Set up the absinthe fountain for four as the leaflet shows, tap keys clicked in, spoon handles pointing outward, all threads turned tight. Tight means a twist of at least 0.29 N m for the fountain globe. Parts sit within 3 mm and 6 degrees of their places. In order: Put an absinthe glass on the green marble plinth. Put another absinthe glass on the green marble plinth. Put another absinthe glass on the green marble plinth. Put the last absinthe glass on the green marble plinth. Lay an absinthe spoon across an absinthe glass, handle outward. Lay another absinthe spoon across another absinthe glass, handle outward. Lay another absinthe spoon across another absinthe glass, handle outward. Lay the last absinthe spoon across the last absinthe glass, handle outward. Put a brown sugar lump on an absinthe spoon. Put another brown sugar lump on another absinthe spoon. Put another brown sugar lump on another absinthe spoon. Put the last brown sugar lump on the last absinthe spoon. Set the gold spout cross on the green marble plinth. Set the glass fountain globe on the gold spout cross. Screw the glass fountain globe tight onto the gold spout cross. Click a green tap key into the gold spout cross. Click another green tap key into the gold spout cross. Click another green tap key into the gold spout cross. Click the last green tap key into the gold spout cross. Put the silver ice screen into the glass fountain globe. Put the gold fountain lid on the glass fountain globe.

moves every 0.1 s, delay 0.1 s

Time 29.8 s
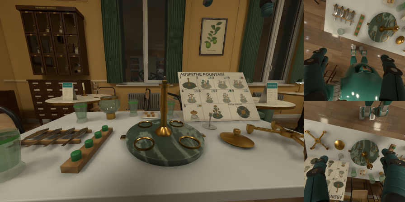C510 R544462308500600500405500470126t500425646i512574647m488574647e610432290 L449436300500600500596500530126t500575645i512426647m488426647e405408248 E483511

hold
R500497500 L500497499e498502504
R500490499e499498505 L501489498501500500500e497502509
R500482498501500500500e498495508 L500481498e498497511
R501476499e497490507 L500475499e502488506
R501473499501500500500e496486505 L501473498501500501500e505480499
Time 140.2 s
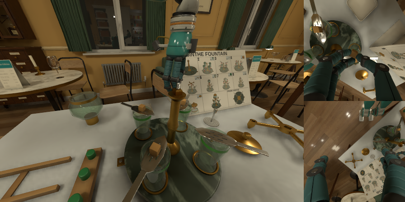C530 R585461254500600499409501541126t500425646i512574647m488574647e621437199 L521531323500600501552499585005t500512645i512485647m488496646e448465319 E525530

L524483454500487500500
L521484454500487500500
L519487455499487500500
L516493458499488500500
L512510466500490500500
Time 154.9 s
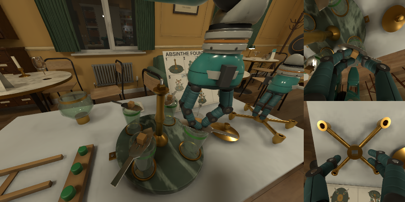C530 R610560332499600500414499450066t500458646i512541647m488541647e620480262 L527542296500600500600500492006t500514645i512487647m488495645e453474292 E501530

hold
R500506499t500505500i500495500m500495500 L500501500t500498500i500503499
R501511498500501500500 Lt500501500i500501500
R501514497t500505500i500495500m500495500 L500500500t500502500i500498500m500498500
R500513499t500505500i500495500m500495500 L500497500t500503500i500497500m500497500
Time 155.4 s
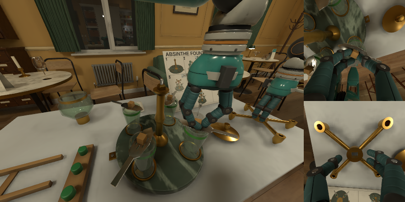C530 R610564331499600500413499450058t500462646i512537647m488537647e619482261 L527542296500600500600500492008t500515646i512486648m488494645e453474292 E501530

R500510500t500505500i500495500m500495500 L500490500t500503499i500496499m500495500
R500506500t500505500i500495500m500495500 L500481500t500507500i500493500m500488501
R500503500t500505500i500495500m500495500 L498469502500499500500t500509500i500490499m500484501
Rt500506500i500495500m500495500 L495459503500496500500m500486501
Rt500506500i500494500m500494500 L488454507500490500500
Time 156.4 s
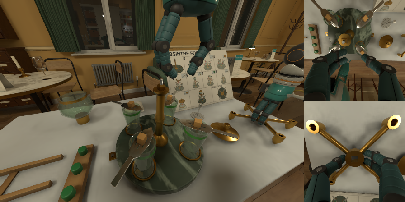C530 R610568331500600500413499450039t500473645i512528647m488529647e618484262 L510513307500600500590499543034t500526645i512475647m488475646e436458293 E501530

R497495499t500517495i500486497 L459509523500463501500
R492490498 L458510523500463501500
R482484497501501500500 L457510521500463500500
R471479494500502500500 L457510519500463500500
R461475491500502500500 L457511518500464500500
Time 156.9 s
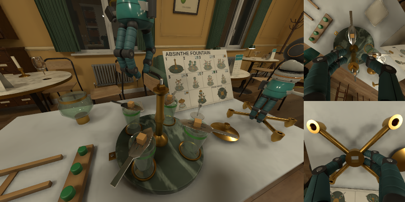C530 R603562330500600500412500452038t500473645i512527647m488528647e620481261 L487518319500600500540500591034t500526645i512475647m488475646e417460290 E501530

R456473491500502500500 L457511517500464500500
R453473490500502500500e498487505 L456510516500463500500
R453472490500502500500e495487508 L456510515500463501500
R453472489499502501500e493489510 L456510514500464501500
R452473489499502501500 L455510513500464500500
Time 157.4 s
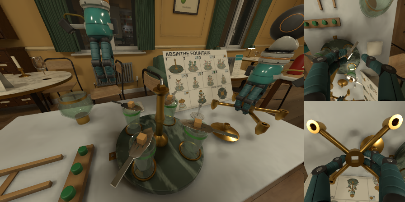C530 R578547324500600500411500455038t500473645i512527647m488528647e619474263 L463523327500600500472500596034t500526645i512475647m488475646e402462284 E501530

R452473489500502500500 L454510512500463500500
R452471490500502500500 L454509512500463500500
R452471490500502500500 L454510511500463500500
R453473490499502500500 L455511510500464500500
R452473489499502500500 L457511509500466501500
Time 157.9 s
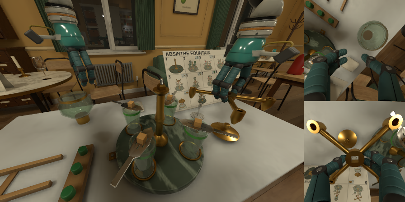C530 R552532318501600500409501459038t500473645i512527647m488528647e610471272 L437529334500600499417500555034t500526645i512475647m488475646e389464276 E501530

R452472489500502500500e474489520 L461512508500469501500
R453472490500503500500e472487519 L471515506501477500500
R453472489e469488519 L482519504501486500500
R452473489500502500500e466489519 L492517502500493500500
R453474490500502500500e464488517 L498512500
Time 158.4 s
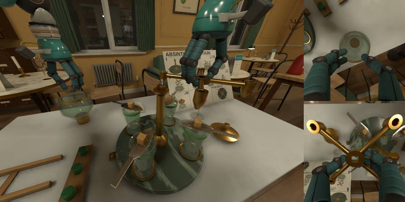C530 R525518312501600500407501462038t500473645i512527647m488528647e593465283 L423538337500600500402500520034t500526645i512475647m488475646e386467273 E501530

R456476491500502501500e464488514
R459481491500502501500e466490512
R468495492e473497509
R478507494500501500500
R489510498
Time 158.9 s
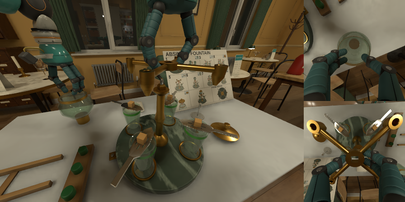C530 R506512308501600500406501465037t500473645i512527647m488528647e577462289 L423539336500600500402500520034t500526645i512475647m488475646e386468273 E501530

R497510500 L501500500
R500505500
hold
hold
R500499500
hold
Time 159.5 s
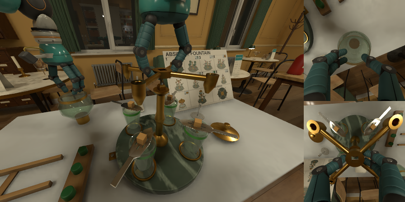C530 R505515308501600500406501466037t500473645i512527647m488528647e576463289 L424539337500600500402500520034t500526645i512475647m488475646e386468273 E501530

hold
R500506501 Lt500509500i500492500m500491500
R500514501499500499500 Lt500517500i500483500m500483500
R500518501 Lt500524500i500476500m500476500
R499516500 Lt500527500i500472500m500472500
R500511500 Lt500524500i500477500m500476500
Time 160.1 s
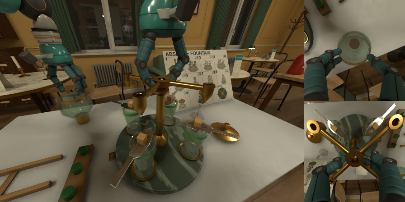C530 R505522308502600499406501466037t500473645i512527647m488528647e576467290 L424539336500600500402500520078t500548646i512453647m488453647e386468273 E501530

R500507500 Lt500515500m500485500
Lt500508499
R500501500
Lt500501500
R500501500 Lt500499500
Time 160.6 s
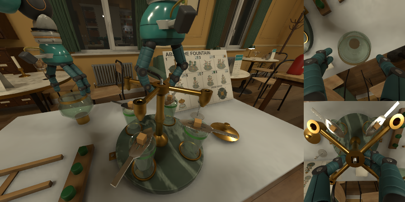C530 R505524308502600500406502466036t500474645i512527647m488527647e576468290 L424539337500600500402500520108t500564645i512439647m488439647e386468273 E501530

R500502500t500511497i500491498m500490498 L500501500t500492500i500503500m500503500
R500501500t500504499i500497499m500497499 L500508499t500494500i500504500m500504500
Rt500499500i500501500m500501500 L500515499m500504500
Rt500498500i500502500m500502500 L500515499t500498500i500504500m500504500
R500498500t500497500i500503500m500503500 L500510500i500504500m500504500
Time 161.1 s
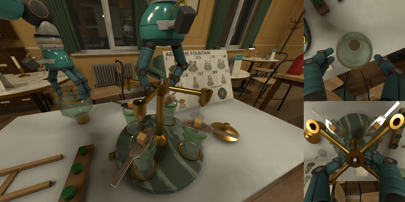C530 R505524308502600500406502466040t500472645i512529647m488529647e576468290 L423544336500600500402500520098t500558646i512442647m488443647e386470273 E501530

R500491500t500496500i500504500m500504500 L500505500i500504500m500504500
R502482501t500487500i500512500m500513500 Lt500498500i500504500m500504500
R511476503i500514499m500514499 Lt500497500i500504500m500504500
R521476506i500509500m500509500 Lt500497500i500504500m500505500
R534485510i500503500m500502500 Lt500497500i500504500m500505500
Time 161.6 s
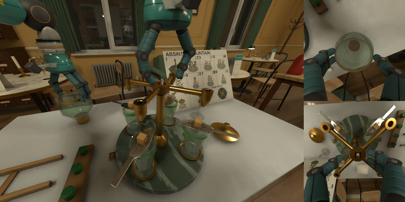C530 R510515310502600500406501466065t500460645i512542646m488542646e580464289 L423545336500600500402500520089t500555646i512448647m488448647e386471273 E501530

R545497513500501501500t500498500 Lt500497500i500504500m500505500
R550508514e540501484 Lt500497500i500504500m500505500
R549515513 Lt500496500i500504500m500499500e501496501
R544523512 Lt500497500i500502500m500502500
R539530512 Lt500491500i500506500m500507500
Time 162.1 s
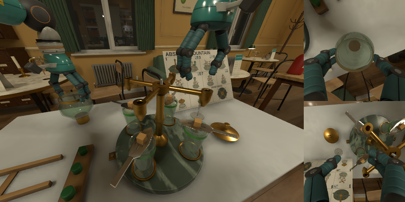C530 R535520317500600500406500466066t500458645i512541647m488541647e599465280 L423545336500600500402500520084t500552645i512451647m488450647e386470273 E501530

R530536509 Lt500485500i500511500m500513500
R521538506 Lt500484500i500513500m500514500
R512535503 Lt500483499i500514499m500515499
R505527502 L500498501
R502518501 L500491500
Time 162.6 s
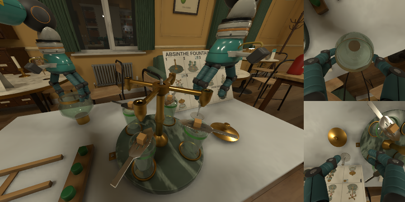C530 R545538320501600500406500466066t500458645i512541647m488541647e605474276 L423545336500600500402500520081t500550646i512452647m488452647e386470273 E501530

R501511500 L501480499
R500505499 L506466495
R500502499 L512457488
L522457479
L529463473
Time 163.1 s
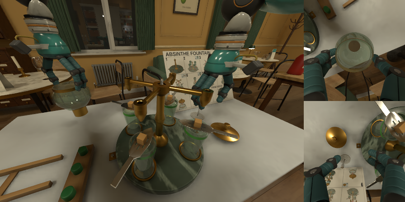C530 R545541320501600500406501467066t500458645i512541647m488541647e605476276 L429528331500600500402500520081t500551646i512453647m488452647e384462271 E501530

L534468470
L537470470500499501500
L539471473
L542471476
L543471479499499499500
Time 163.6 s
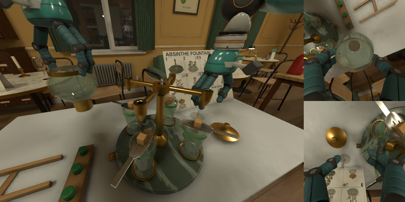C530 R545541320501600500406501467066t500458645i512541647m488541647e605476276 L449512316499600501402499519081t500551645i512453647m488452647e388455274 E501530

L543471482
L544470485e529484517
L545470488500499500500e533482517
L546471491e537483517
L547471494e540484516
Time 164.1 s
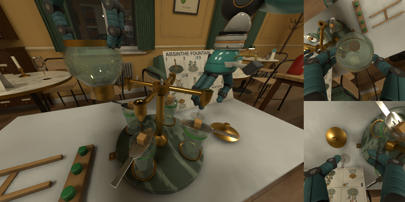C530 R545541320501600500406501467066t500458645i512541647m488541647e605476276 L474497308499600500402499518081t500551645i512453647m488452647e404446283 E501530

L547471497e543484513
L547472499e544483510
L544474500500499500500e542475503
R500502499500500501500 L538480502e538479501
L530485503e529487500
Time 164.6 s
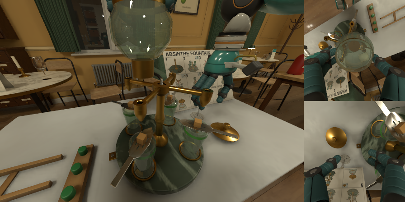C530 R545541320500600500406500467066t500458645i512541647m488541647e605476276 L498483308499600500401499517081t500551645i512453647m488452647e428436287 E501530

L522498502500500499500e521498502
L512504502
L504506501
hold
hold
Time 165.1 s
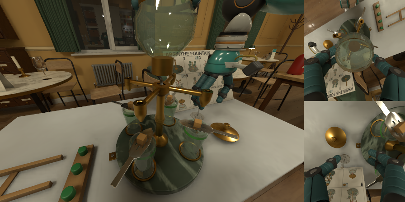C530 R545541320500600500406500467066t500458645i512541647m488541647e605476276 L505485309500600500401500517081t500551645i512453647m488452647e434437288 E501530

L500498499
hold
hold
hold
L500505500
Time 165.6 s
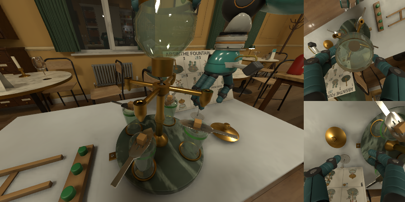C530 R545541320500600500406500467066t500458645i512541647m488541647e605476276 L505486309500600500401500517081t500551645i512453647m488452647e433437288 E501530

L500512499501500500500
L500512499
L500507500500501500500
L500503500500507500500
L500500500500516500500
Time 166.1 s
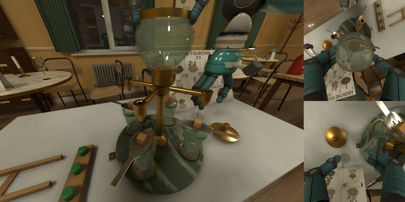C530 R545541320500600500406500467066t500458645i512541647m488541647e605476276 L505491308500600501402500521081t500551645i512453647m488452647e433439289 E501530

L500500500500528500500
L500500500500538500500
L500500501500547500500
L500500501500553500500
L500500501500555500500
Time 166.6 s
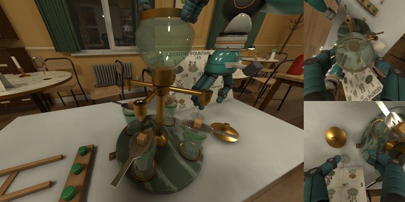C530 R545541320500600500406500467066t500458645i512541647m488541647e605476276 L505491309500600501442500582081t500551645i512453646m488452646e433443290 E501530

L500500501500556501500
L500500501500556501500
L500500501500556500500
L501500500500555500500
L501500500500555500500
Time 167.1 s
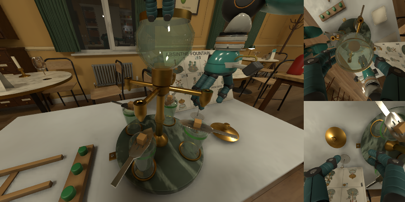C530 R545541320500600500406500467066t500458645i512541647m488541647e605476276 L505491309500600501542500591081t500551645i512453646m488452646e433447291 E501530

L501500500500556500500e500501500
L501500500500556500500e500494499
L501500500500556500500
L501500500500556500500
L501500500500556500500
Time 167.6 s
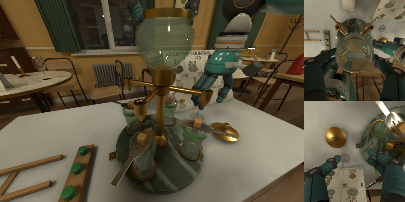C530 R545541320500600500406500467066t500458645i512541647m488541647e605476276 L505491309500600500600500509081t500550645i512453646m488452646e433447291 E501530

L501500499500556501500e500496499
L501500499500556501500e499493498
L500500499500556500500
L500500499500556500500
L500500499500556500500e500502500
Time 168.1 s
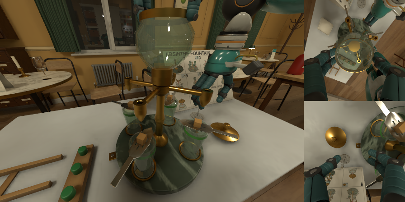C530 R545541320500600500406500467066t500458645i512541647m488541647e605476276 L505491309500600500556500417081t500550645i512453646m488452646e434447291 E501530

L500500499500556500500e499494498
L500500499501556500500
L500500499501555500500
L500500500500555500500
L499500500500555501500e501504501
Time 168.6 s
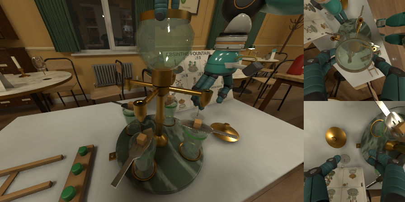C530 R545541320500600500406500467066t500458645i512541647m488541647e605476276 L505491308500600500456500410081t500550645i512453646m488452646e434448291 E501530

L499500500501554500500
L499500500501545500500
L499500500500533500500
L500500500500521500500
L500500500500513500500
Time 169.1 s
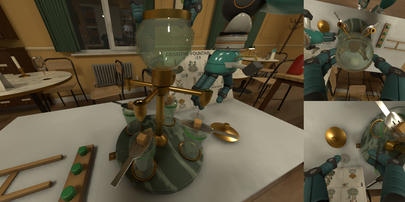C530 R545541320500600500406500467066t500458645i512541647m488541647e605476276 L505491308500600500407500462081t500551645i512453646m488452646e434450292 E501530

L499500500500507500500
hold
hold
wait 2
L500502500500499500500t500492500i500507500m500507500
L500502500500497500500t500501500i500501500m500501500
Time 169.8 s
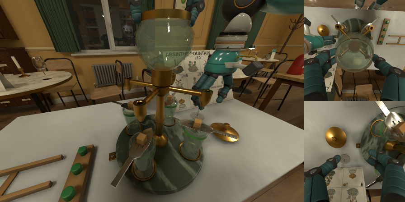C530 R545541320500600500406500467066t500458645i512541647m488541647e605476276 L505491308500600500405500468081t500551645i512452646m488452646e434450292 E501530

L499502500500495500500t500501500i500498500m500498500
L499502500500490500500t500502500i500497500m500497500
L500501501500479500500t500503500i500496500m500496500
L500500501500467500500t500506500i500494500m500494500
L500500500500455500500t500504500i500494500
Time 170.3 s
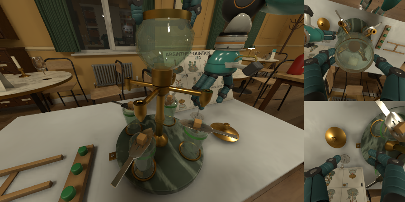C530 R545541320500600500406500467066t500458645i512541647m488541647e605476276 L505491309500600500420500440090t500555645i512447646m488447646e434450292 E501530

L500500500500447500500i500497500m500497500
L500499500500444500500e498490498
L500499500500442500500
L500500500501442500500
L500500500501442500500
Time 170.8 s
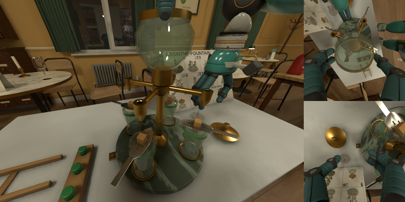C530 R545541320500600500406500467066t500458645i512541647m488541647e605476276 L505491309500600500513500401095t500557645i512444646m488444646e433445291 E501530

L500500500500443500500
L500500500500443499500
L500500500500442499500
L500500500500442500500
L500500500500442500500
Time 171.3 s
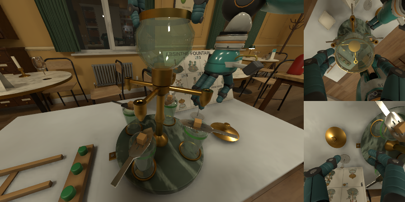C530 R545541320500600500406500467066t500458645i512541647m488541647e605476276 L505491309500600500594500465095t500557645i512444646m488444646e433442290 E501530

L501500500500442500500e500489496
L500500499500442500500
L500500500500443500500
L500501500499443500500
L500499500500443500500
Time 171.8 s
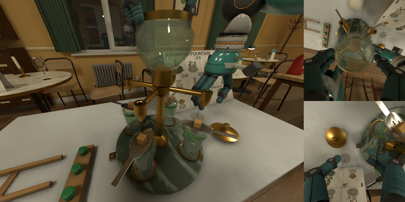C530 R545542320500600500406500467066t500458645i512541647m488541647e605476276 L505492309500600500574500567095t500557645i512444646m488444646e433437288 E501530

L500499500500442500500
L500500500500442500500e500487495
L500500500500443500500
L500500500500442500500
L500500500500442500500
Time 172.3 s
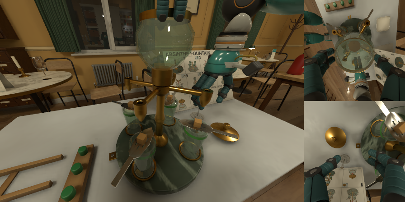C530 R545541320500600500406500466066t500458645i512541647m488541647e605476276 L505491309500600500474500597095t500557645i512444646m488444646e433431286 E501530

L500500500500442500500
L501500499500443500500
L500500500500445500500
L500500500500455500500
L500500500500467500500
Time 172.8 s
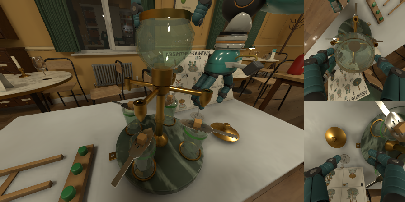C530 R545541320500600500406500467066t500458645i512541647m488541647e605476276 L505491309500600500404500529095t500557645i512444646m488444646e435425283 E501530

L500500500500478500500
L500500500500486500500
L500500500500494500500
L500500500
L500500500500500500500
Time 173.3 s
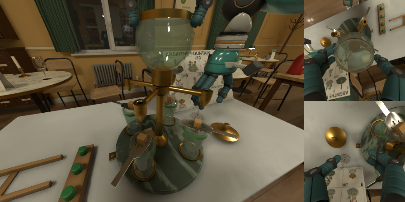C530 R545541320500600500406500467066t500458645i512541647m488541647e605476276 L505491309500600500400500506095t500557645i512444646m488444646e435424282 E501530

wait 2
L500500500500504500500t500489500i500509500m500509500
L500500500500509500500t500486500i500513500m500513500
L500500500500519500500t500488500i500512500m500513500
L500500500500530500500t500499501i500500501m500500501
L500500500500542500500t500492501i500503501m500503501e498506503
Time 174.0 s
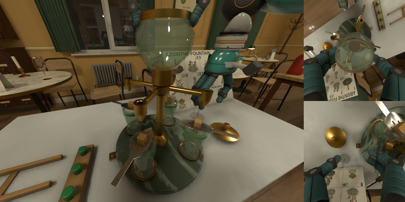C530 R545541320500600500406500467066t500458645i512541647m488541647e605476276 L505491309500600500406500534083t500551645i512451646m488451646e434426283 E501530

L500500500500552500500t500485500i500508501m500508501
L500501500500557500500i500510500m500509500
L500501500500558500500t500482498i500513499m500512499
L500501500500558500500m500513499
L500501499500558500500t500483499
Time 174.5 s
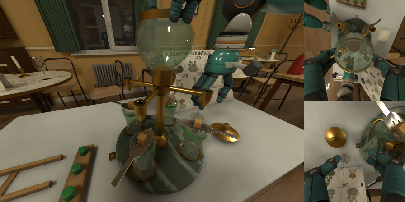C530 R545541320500600500406500467066t500458645i512541647m488541647e605476276 L504491309500600500482500598081t500550646i512452647m488451647e433432286 E501530

L500501499500558500500
L500500500500558500500m500512500
L500500500500558500500e500507503
L500501500501558500500
L500501500501557500500
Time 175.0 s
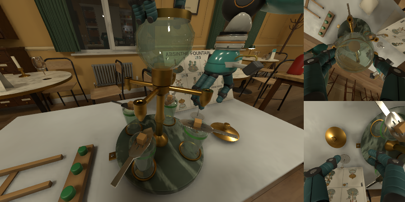C530 R545541320500600500406500466066t500458645i512541647m488541647e605476276 L504491309500600500579500561081t500550646i512452647m488452647e432437288 E501530

L500500500500557500500
L500501500500558500500
L500501500500558500500
L500501500500558500500
L500501500500558500500
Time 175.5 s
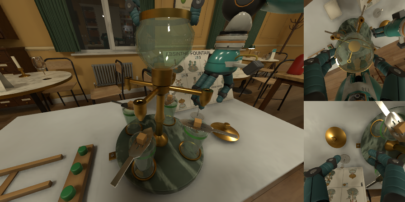C530 R545541320500600500406500467066t500458645i512541647m488541647e605476276 L505491309500600500591500458081t500550646i512452647m488452647e433442290 E501530

L499501500500558500500e500505501
L499500500500557500500
L500501500500558500500
L500501500500558500500
L500501500500558500500
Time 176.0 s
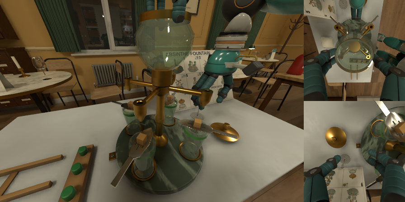C530 R545541320500600500406500467066t500458645i512541647m488541647e605476276 L505491309500600500505500400081t500550646i512452647m488452647e434446291 E501530

L500501500500557500500
L500501500500557500500
L500501500500556500500
L500501500500546500500
L500500500500533500500
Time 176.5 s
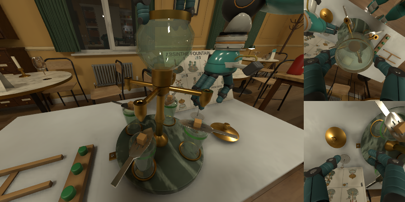C530 R545541320500600500406500467066t500458645i512541647m488541647e605476276 L505492308500600500418500443081t500550646i512452647m488452647e434450292 E501530

L500500500500522500500
L500501500500514500500
L500501500500507500500
hold
hold
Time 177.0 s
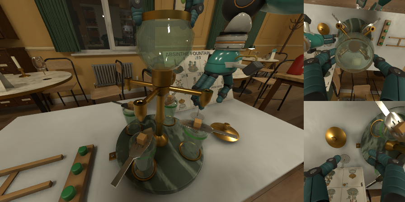C530 R545541320500600500406500467066t500458645i512541647m488541647e605476276 L505492308500600500407500464081t500550646i512452647m488452647e434451292 E501530

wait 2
L500500501500499500500t500491500i500506500m500506500
L500500501500497500500t500501500i500500501m500500501
L500501500500494500500t500502500i500498500m500498500
L500501500500490500500t500503500i500497500m500497500
L500501501500479500500t500503500i500496500m500496500
L500500501500467500500t500505500i500494500m500494500e499492499
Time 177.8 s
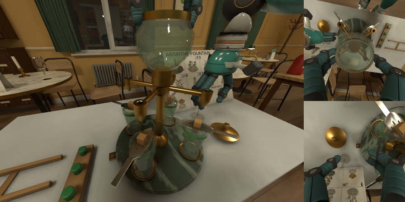C530 R545541320500600500406500467066t500458645i512541647m488541647e605476276 L505492309500600500415500447088t500554646i512449647m488448647e434450292 E501530

L499499500500455500500i500495500e497481496
L499499500500447500500t500502500i500497500m500498500
L500499500500443500500e498486496
L500502500500442500500
L500500500500442500500
